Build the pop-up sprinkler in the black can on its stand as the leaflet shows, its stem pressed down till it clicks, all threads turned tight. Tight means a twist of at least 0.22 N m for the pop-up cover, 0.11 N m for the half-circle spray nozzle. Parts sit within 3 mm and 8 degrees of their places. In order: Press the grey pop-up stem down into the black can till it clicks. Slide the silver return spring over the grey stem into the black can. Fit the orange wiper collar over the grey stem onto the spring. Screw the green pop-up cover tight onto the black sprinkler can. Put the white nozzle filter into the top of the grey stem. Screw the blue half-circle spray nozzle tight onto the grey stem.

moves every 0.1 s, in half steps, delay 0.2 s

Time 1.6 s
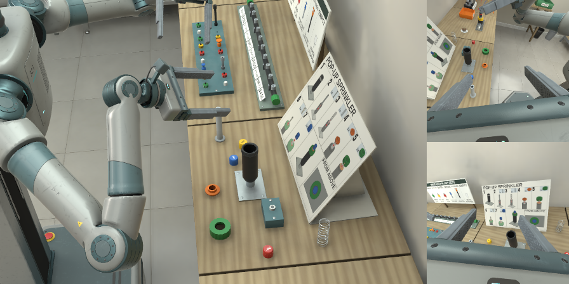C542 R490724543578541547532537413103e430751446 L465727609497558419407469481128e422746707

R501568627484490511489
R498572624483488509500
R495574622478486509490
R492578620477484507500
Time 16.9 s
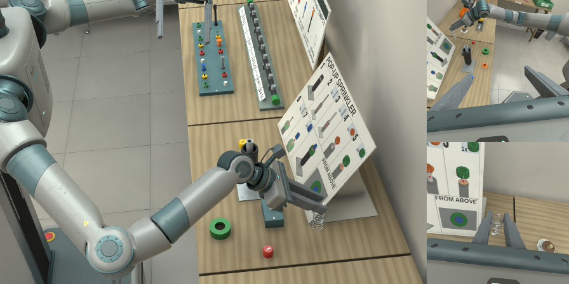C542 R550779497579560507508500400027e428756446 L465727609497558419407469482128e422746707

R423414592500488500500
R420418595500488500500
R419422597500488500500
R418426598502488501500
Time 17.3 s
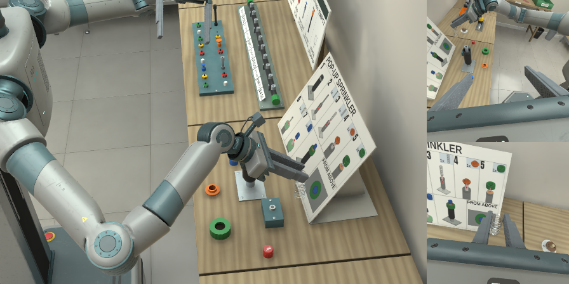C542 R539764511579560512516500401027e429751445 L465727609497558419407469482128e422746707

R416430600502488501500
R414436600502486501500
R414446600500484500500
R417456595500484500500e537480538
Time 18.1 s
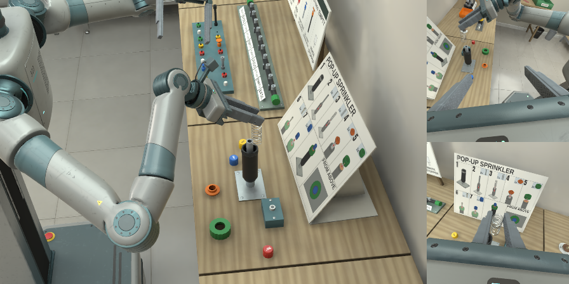C542 R513744542576560524530500405027e440744455 L465727609497558419407469482128e422746707

hold
hold
hold
R497510500
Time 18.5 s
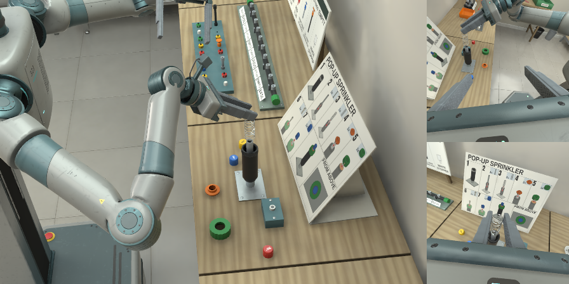C542 R510745547575560528535500406027e441745456 L465727609497558419407469482128e422746707

R497522500
R496532502
R497536500
R497544500
R497554500
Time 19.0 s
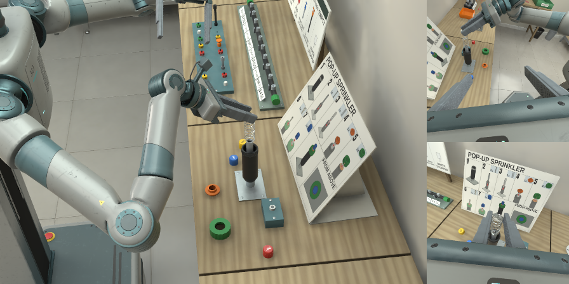C542 R510748547575560528535500406027e440747456 L465727609497558419407469481128e422746707

R498564499
R498572499
R498576499
R497574500
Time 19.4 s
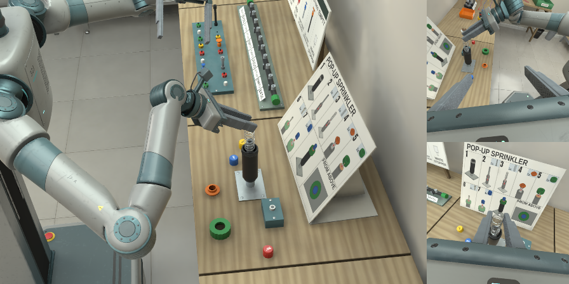C542 R510756547575560528535500406027e437752455 L465727609497558419407469481128e422746707

R497566500
R497552500
R497532500e491512496
R497514500e497502498
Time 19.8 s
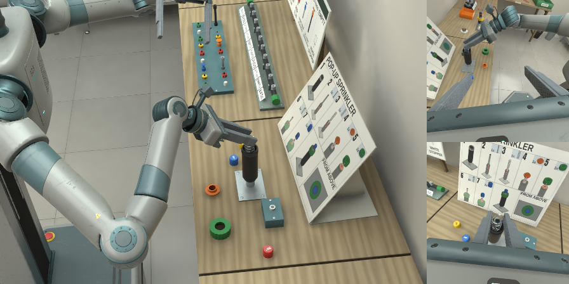C542 R510769547575560528535500406027e433759454 L465727609497558419407469481128e422746707

hold
hold
hold
R497498500500500500515
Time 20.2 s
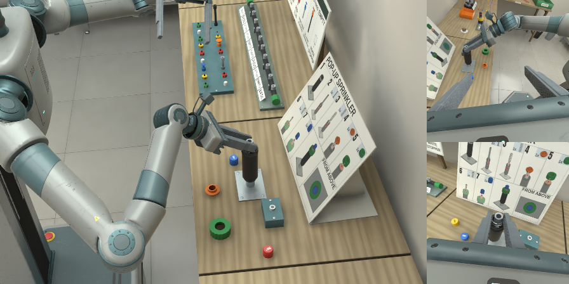C542 R510773547575560528535500406027e432761453 L465727609497558419407469481128e422746707

hold
hold
hold
hold
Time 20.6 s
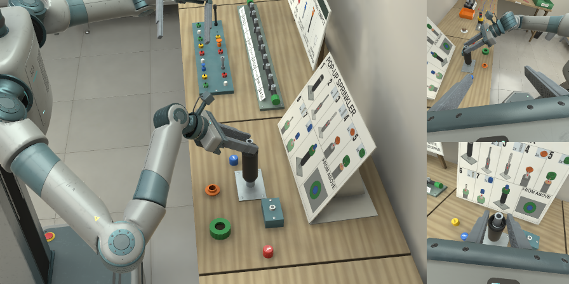C542 R510773547575560528535500406042e432761453 L465727609497558419407469482128e422746707

hold
hold
R498478499500500500504
R496460499500498500508
R480452497499490502500
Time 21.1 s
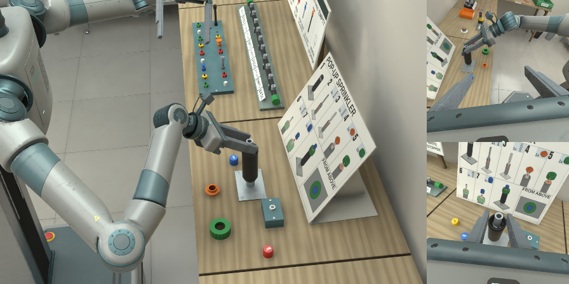C542 R510773547575560528535500406042e432761453 L465727609497558419407469482128e422746707

R459464494498480503504
R434500488496474505500
R415538483498472506500
R409570481498474506500
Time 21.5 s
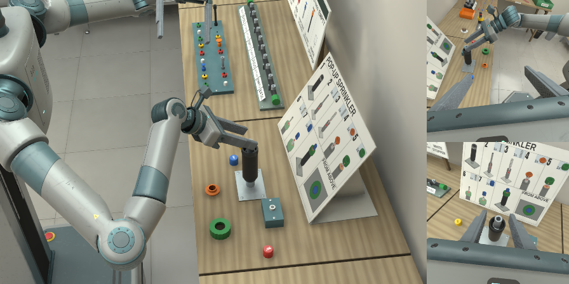C542 R508767547573561531539500408054e432757451 L465728609497558418407469482128e422746707

R409590481498476506500
R419602484498478503500e421516445
R427608487498480503500
R442610491498482503500
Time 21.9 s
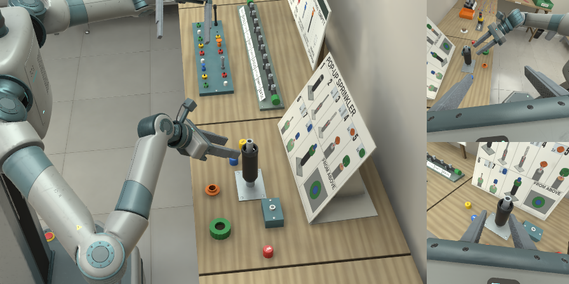C542 R494776544566564540552500415054e421758441 L465727609497558418407469482128e422746707

R455606493498484503500
R472588497498486503500
R484566498499490502500
R493536500
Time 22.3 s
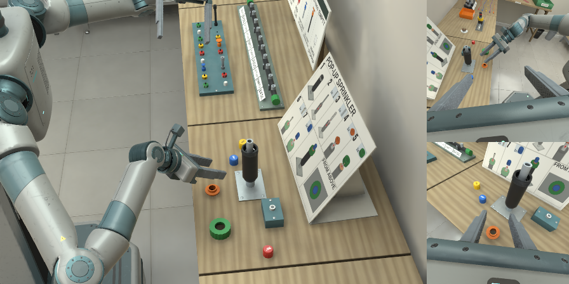C542 R484794542560565546561500421054e409761434 L465727609497558419407469481128e422746707

hold
R497504500
hold
hold
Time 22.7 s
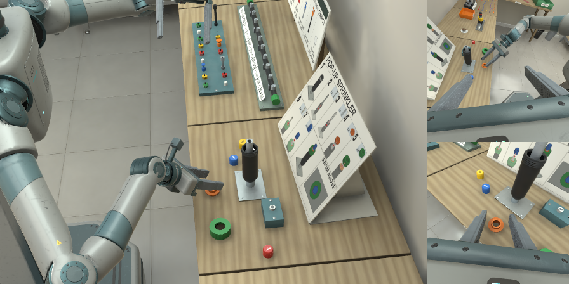C542 R482802542558566548564500423054e406763433 L465727609497558419407469481128e422746707

R499510502500500500490
R499522502500500500486
R497532500
R497530500e498508503
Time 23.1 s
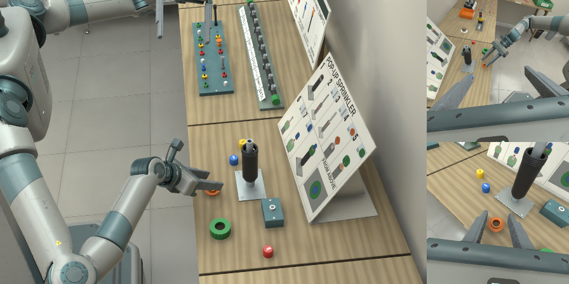C542 R482803542558566548564500423040e406763433 L465727609497558419407469482128e422746707

R497520500e500502503
Re503498502
hold
hold
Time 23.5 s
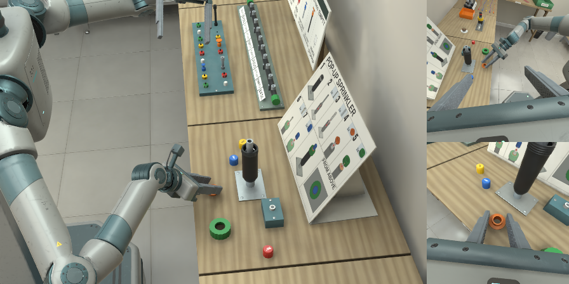C542 R482808542558566548564500423040e405765434 L465727609497558419407469481128e422746707

hold
R497498500500500500479
hold
hold
hold
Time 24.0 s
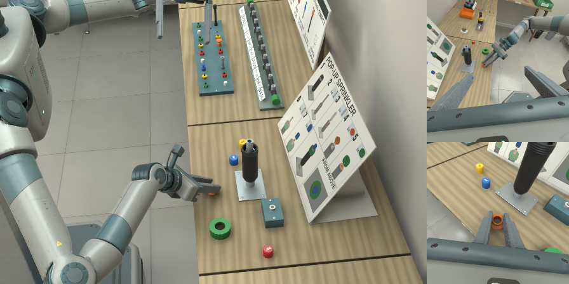C542 R482808542558566548564500423025e405765434 L465727609497558419407469481128e422746707

R497486500
R500464500500498500500
R502432501500496500500
R508400503500494500500
R516378505500492500500
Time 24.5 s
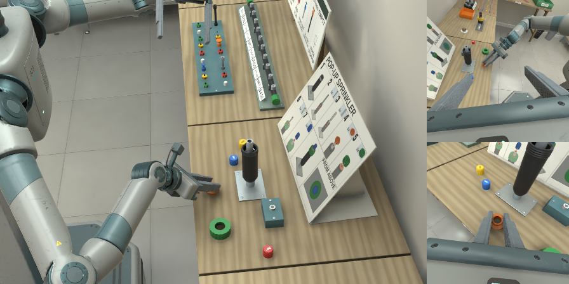C542 R482805542558566548564500423025e405764434 L465727609497558419407469481128e422746707

R527366508499490502500
R538364509499490502500
R549364512500490500500e562436517
R559370515500488500500
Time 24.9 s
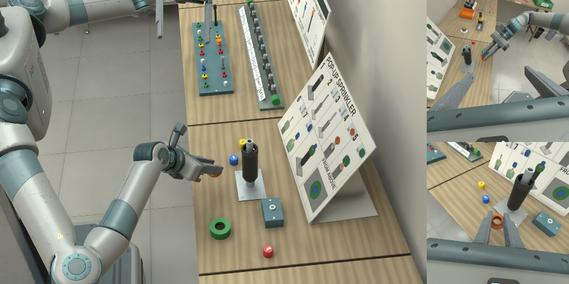C542 R486787543555566551568500426025e410756433 L465727609497558419407469481128e422746707

R571376516501488498500
R581394519501486498500
R593418520501482498500
R585454520501482498500
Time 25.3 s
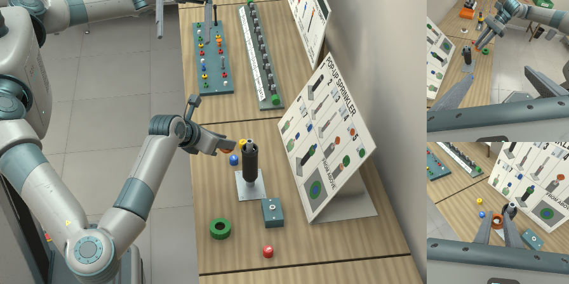C542 R496766545552567554572500431025e421746436 L465727609497558419407469481128e422746707

R562494514501484498500
R532516507501490498500
hold
R500508500
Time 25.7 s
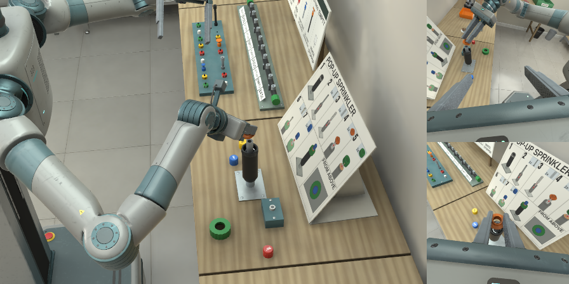C542 R509759548546566559579500438025e430743443 L466728609497558419407469481128e422746707

hold
hold
hold
R497504500
R497512500
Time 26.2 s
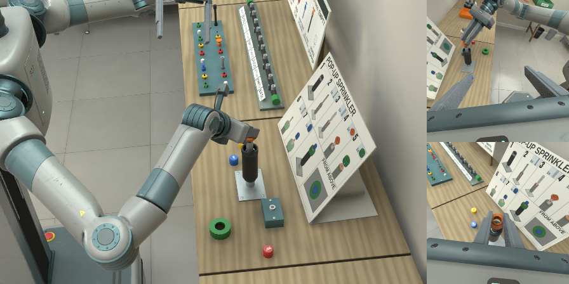C542 R510761548545566560580500439025e430744443 L465727609497558419407469481128e422746707

R496518499
R497520500
R498518499
R497518500
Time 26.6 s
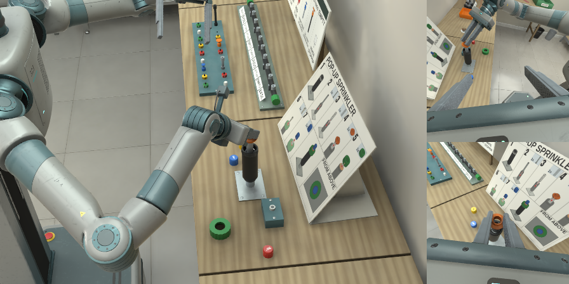C542 R510763548545566560580500439025e429745443 L465727609497558419407469481128e422746707

R497516500
R497514500
hold
hold
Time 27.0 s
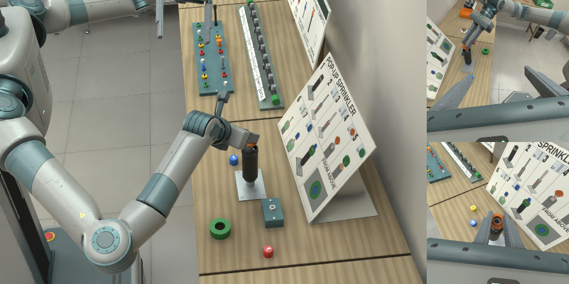C542 R510767548545566560580500439025e429746443 L465727609497558419407469481128e422746707

hold
hold
R497510500
R497520500
R497528500
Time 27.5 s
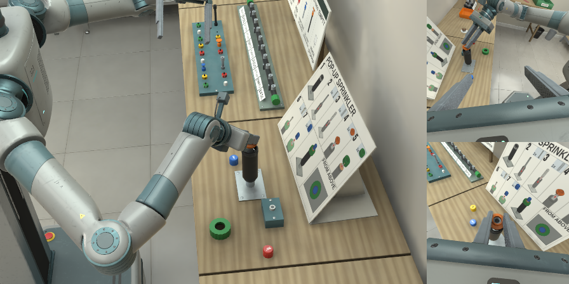C542 R510767547546566560580500439025e428747443 L465727609497558419407469481128e422746707

R498528499
R498518499
hold
R497502500
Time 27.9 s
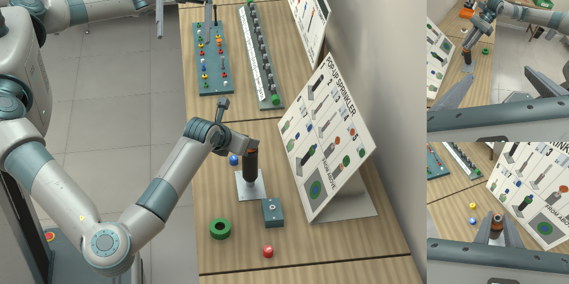C542 R510772547545566560580500439025e427749443 L465727609497558419407469481128e422746707

R497500500499500502500
hold
hold
hold
R497500500500500500515
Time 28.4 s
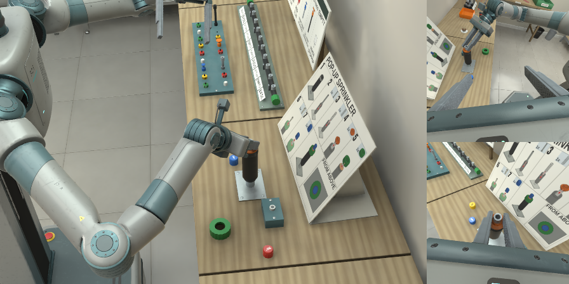C542 R510773547545566560580500439025e427749443 L465727609497558419407469481128e422746707

hold
hold
hold
hold
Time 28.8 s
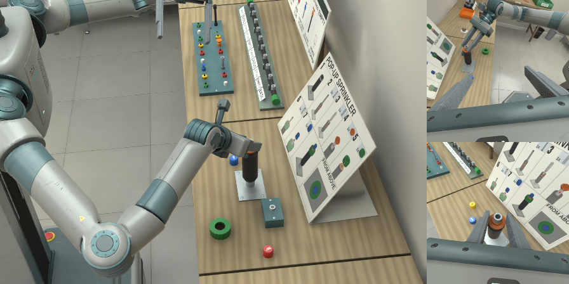C542 R510773547545566560580500439040e427749443 L465727609497558419407469481128e422746707

hold
R499476502500500500508
R499456502498500499516
R498450496486496495500
R494462491473494489509
R493482482462490487500
R489494474455488486508
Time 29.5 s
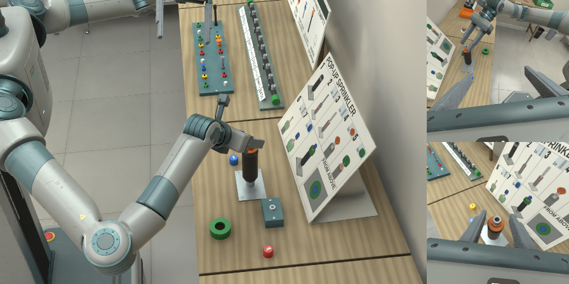C542 R510768547545567559580499440056e429747443 L465727609497558419407469481128e422746707

R485506466453484489500e523460510
R480512457452482491508
R476520449454482495500
R471526443454480498504
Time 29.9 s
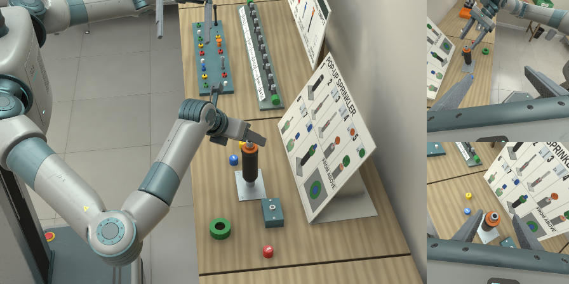C542 R509766544547575546583480447073e432741445 L465727609497558419407469481128e422746707

R467534437456478502500
R465540433456476504500
R463546429457474507500
R460550427459472511500
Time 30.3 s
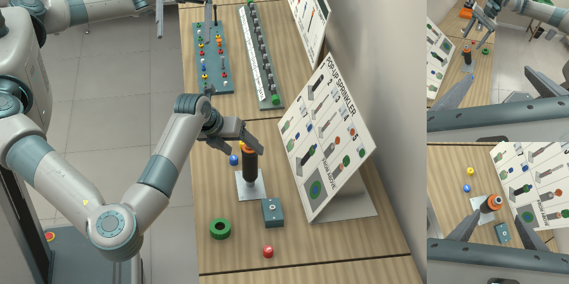C542 R505771535545584530587466464085e433736444 L465727609497558419407469481128e422746707

R459554426461470515500
R456558426464470518500
R457562427467468520500
R458564430470468523500
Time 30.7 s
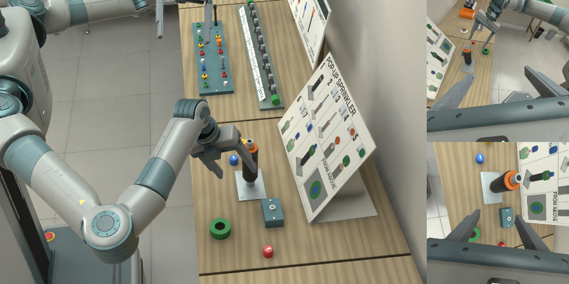C542 R499779523537592516593465486085e431734441 L465727609497558419407469482128e422746707

R460566437475466526500
R461566443478464529500
R465564451483464529500
R469562461488464529500
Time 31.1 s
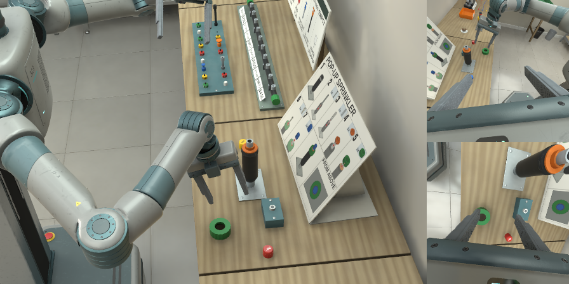C542 R492789512523597505597477509085e428735439 L465727609497558419407469481128e422746707

R477552475492466527500
R484542485497472523500
R490524493499482514500
hold
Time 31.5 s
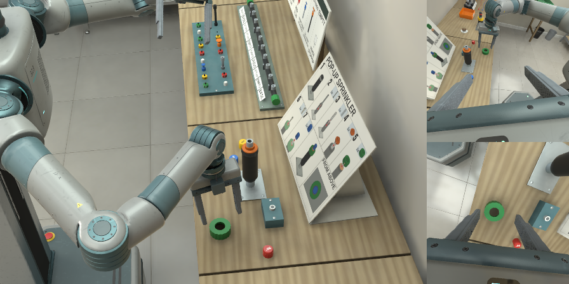C542 R487800505506600500595494530085e428737439 L465727609497558419407469481128e422746707

hold
hold
R497498500500500500500
hold
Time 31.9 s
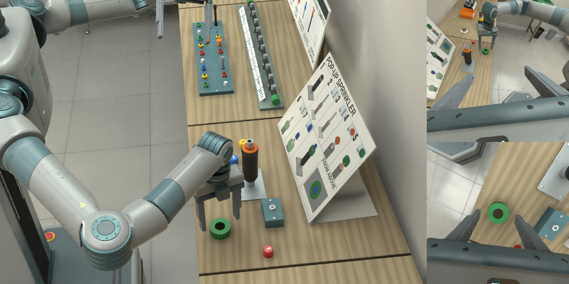C542 R486803504500600500593500538085e429738440 L465727609497558419407469481128e422746707

R499508502500500500489
R499526502
R498542503500500500490
R498550503
R497542500
